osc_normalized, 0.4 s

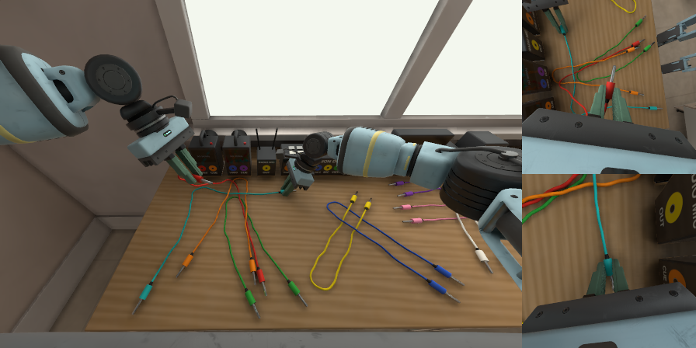R 585 -86 15, -4 38 -93, 99 12 0, 13. L 470 156 212, -15 -39 -91, -93 37 0, 13. Base. Head 0 46. Camera 190 0 504, 70 0 -72, 0 -100 0

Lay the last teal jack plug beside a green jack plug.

[-0.272, 0.054, 0.239, -0.001, -0.001, -0.184, 1.00, 0.000, 0.000, 0.000, 0.000, 0.000, 0.000, 1.00, 0.000, 0.000, 0.000, 0.000, 0.000]
